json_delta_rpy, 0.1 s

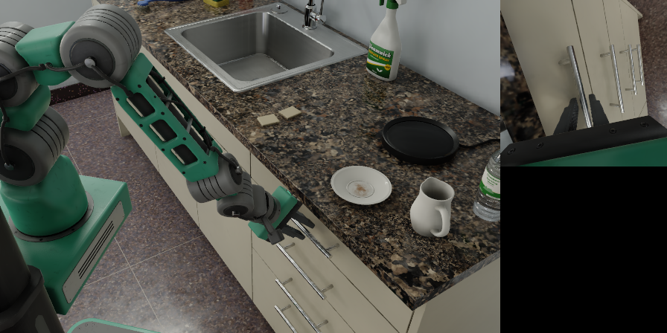R 273 -480 36, 48 -48 -73, -52 52 -68, 24. Camera -529 -562 857, 76 20 -62, 24 -97 -1

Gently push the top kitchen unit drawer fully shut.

{"arm": {"position": {"x": -5.0, "y": 4.6, "z": 7.4}}}
